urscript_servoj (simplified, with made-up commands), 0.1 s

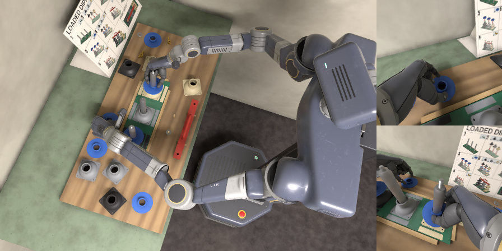R joints 48 51 -79 82 55 -47 37, 589 -120 98, -1 50 -86, 100 1 0, 18, tips 16 23 125, 15 67 125, 7 45 64, -10 43 57, -22 42 51. L joints 18 66 -89 36 96 -28 16, 714 83 49, 0 -50 -87, -100 -1 0, 29, tips 15 -16 124, 15 -77 125, 6 -44 74, -10 -40 66, -21 -40 59. Torso joints 674. Base. Camera 378 457 1343, 1 -34 -94, -95 -30 10
right: servoj([0.8400, 0.8848, -1.3809, 1.4301, 0.9557, -0.8222, 0.6419])
right: rq_move(206)
right: set_thumb([0.016, 0.023, 0.125])
right: set_index([0.015, 0.067, 0.125])
right: set_middle([0.007, 0.045, 0.064])
right: set_ring([-0.010, 0.043, 0.057])
right: set_little([-0.022, 0.042, 0.051])
left: servoj([0.3153, 1.1549, -1.5478, 0.6223, 1.6677, -0.4831, 0.2729])
left: rq_move(177)
left: set_thumb([0.015, -0.016, 0.124])
left: set_index([0.015, -0.077, 0.125])
left: set_middle([0.006, -0.044, 0.074])
left: set_ring([-0.010, -0.040, 0.066])
left: set_little([-0.021, -0.040, 0.059])
set_torso([0.674])
set_base([0.000, 0.000, 0.0000])

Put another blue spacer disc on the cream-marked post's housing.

right: rq_move(199)
right: set_thumb([0.016, 0.020, 0.124])
right: set_index([0.015, 0.070, 0.125])
right: set_middle([0.007, 0.044, 0.063])
right: set_little([-0.021, 0.042, 0.051])
left: servoj([0.2910, 1.1283, -1.5160, 0.5750, 1.6868, -0.4743, 0.2134])
left: rq_move(191)
left: set_thumb([0.015, -0.020, 0.124])
left: set_index([0.015, -0.073, 0.125])
left: set_ring([-0.010, -0.040, 0.065])
set_base([0.000, 0.000, 0.0002])
